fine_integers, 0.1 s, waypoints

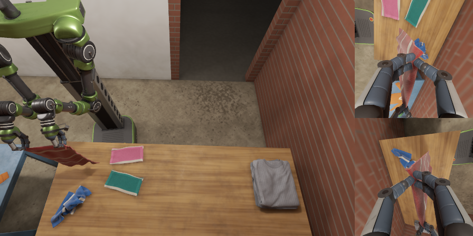R 493 -150 1309, 28 -1 -96, -95 13 -27, 0, tips 0 -6 146, 12 6 146, -12 7 147. L 501 53 1309, 27 -1 -96, 96 4 27, 0, tips 0 8 144, 12 -5 145, -12 -8 144. Base. Camera 920 632 2293, -45 6 -89, 13 99 0
49268,-15014,130906,-19231,22031,-2802,0,0,-640,14571,1151,636,14636,-1152,667,14651,50147,5255,130932,20270,21074,2768,0,0,805,14438,1151,-522,14529,-1152,-835,14420,0,0,0

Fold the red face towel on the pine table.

49233,-15023,130795,-19336,21996,-2694,81,0,2149,12828,1151,-1518,13497,-1151,-1592,13492,50229,5240,130932,20305,21152,2674,0,0,-1595,12990,1151,1324,13564,-1151,763,13677,-13,-43,1
